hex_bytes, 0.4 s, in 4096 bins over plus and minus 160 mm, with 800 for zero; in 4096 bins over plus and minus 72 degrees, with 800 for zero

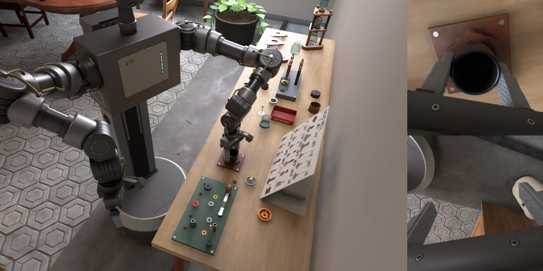R -239 803 482, 0 100 0, 17 0 -99, 110. L 165 999 882, 10 99 -10, -69 0 -72, 55. Base. Camera 1764, 2 70 71, 100 -3 0

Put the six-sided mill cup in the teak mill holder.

80080080080080080000080B8017C1800800800639800800800
